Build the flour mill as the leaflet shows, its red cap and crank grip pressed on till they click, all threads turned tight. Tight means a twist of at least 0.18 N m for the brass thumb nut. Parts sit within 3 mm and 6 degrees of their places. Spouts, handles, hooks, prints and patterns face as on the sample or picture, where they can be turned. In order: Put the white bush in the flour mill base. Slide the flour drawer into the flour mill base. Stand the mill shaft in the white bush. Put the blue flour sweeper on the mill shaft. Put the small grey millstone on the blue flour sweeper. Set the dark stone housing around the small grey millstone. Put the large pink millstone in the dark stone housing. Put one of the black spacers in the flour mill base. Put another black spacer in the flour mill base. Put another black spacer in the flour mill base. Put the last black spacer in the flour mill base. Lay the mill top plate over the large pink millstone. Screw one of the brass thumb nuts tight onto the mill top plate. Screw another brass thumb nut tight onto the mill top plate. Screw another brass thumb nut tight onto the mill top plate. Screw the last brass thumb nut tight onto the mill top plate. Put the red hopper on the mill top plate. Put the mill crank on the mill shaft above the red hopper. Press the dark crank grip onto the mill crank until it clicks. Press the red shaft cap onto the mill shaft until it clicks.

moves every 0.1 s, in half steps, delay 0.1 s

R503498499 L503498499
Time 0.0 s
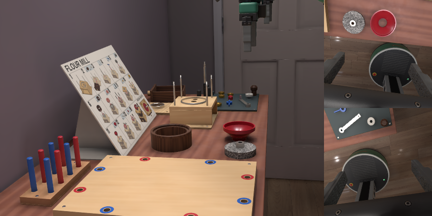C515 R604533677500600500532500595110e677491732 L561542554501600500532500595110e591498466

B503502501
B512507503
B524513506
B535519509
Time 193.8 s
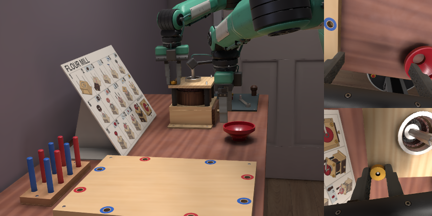C515 R504575605499600500598501481025e566504674 L539585531501600500525500597110e551507442

R505498504501580498500e500490496
R504498501500490500500
hold
hold
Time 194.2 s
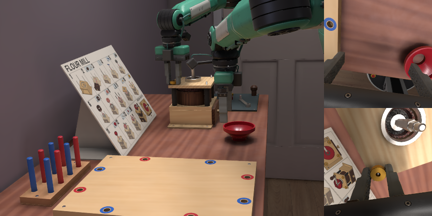C515 R504575605499600500593501462025e566502673 L539585531501600500525500597110e551506442

hold
hold
R502498501500498500515
hold
hold
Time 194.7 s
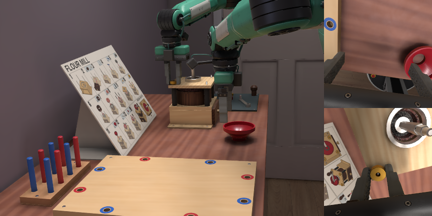C515 R504575605499600500593501464037e566503673 L539585531501600500525500597110e552506442

hold
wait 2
R504488501
R504476501499498502500
R502464505499490502500
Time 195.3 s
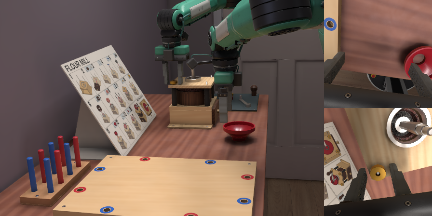C515 R504574605499600500594501465039e566503673 L539585531501600500525500597110e552506442

R503460514500478500500
R505468541500462500500
R512482567500446500500
R519494589500438500500
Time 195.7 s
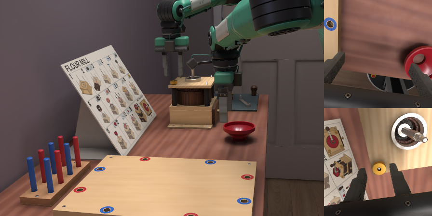C515 R504567608499600500598501480039e568499676 L539585531501600500525500597110e552506442

R521502599500436500500
R527508601500438500500
R532512599500440500500
R539516597500442500500
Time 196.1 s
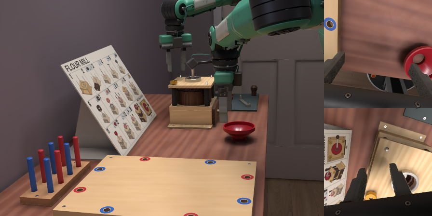C515 R508568628499600500597501525039e577501691 L539585531501600500525500597110e552506442

R544520595501442498500
R548524592501442498500
R552526587500444500500e562512555
R556528582500446500500
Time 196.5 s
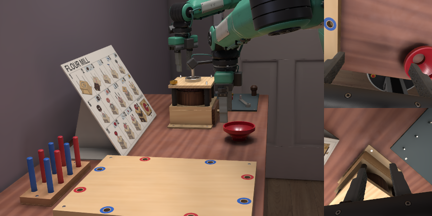C515 R517572648499600500577501564039e590505706 L539585531501600500525500597110e552506442

R559530579500446500500
R565536575500446500500
R566538571502448501500
R569540566502448501500
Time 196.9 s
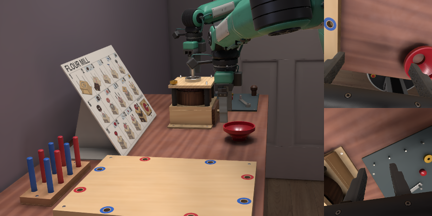C515 R529579666499600499546501589039e606508717 L539585531501600500525500597110e552507442

R572544563500448500500
R572548557500450500500e571514528
R572550552501454498500
R563546542500458500500
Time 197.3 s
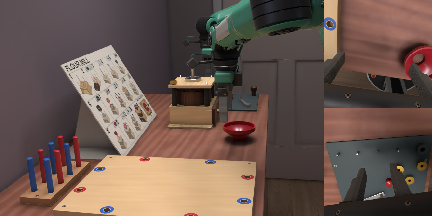C515 R544589679499600500510501599039e623512725 L540585531501600500525500597110e552507442

R554542532500464500500
R537532521502476501500
R522518511500486500500
R509506504500494500500
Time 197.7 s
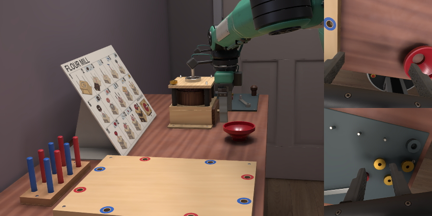C515 R555598687499600500484500599039e634515728 L540585531501600500525500597110e551507442

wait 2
R503498499
hold
R501498498
hold
R501498496
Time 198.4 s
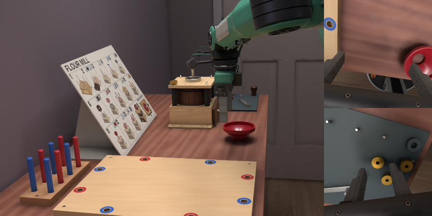C515 R556599687499600500482500598039e635515728 L540585531501600500525500597110e551507442

hold
hold
hold
R502508501
R502520501
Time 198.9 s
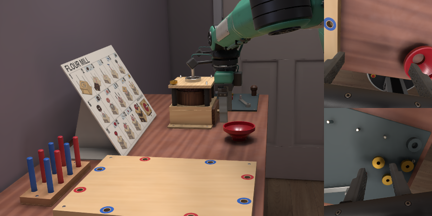C515 R556599687499600500482500598039e635515728 L540585531501600500525500597110e551507442

R503536499
R503546499
R504540500
R503526499
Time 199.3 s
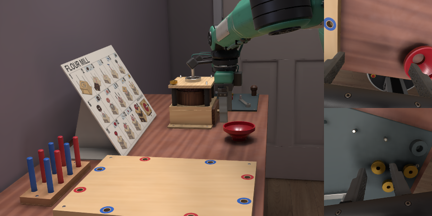C515 R556606687499600500482500598039e634518728 L539585531501600500525500597110e551507442

R503512499503500499500
hold
R501498498500500500500
hold
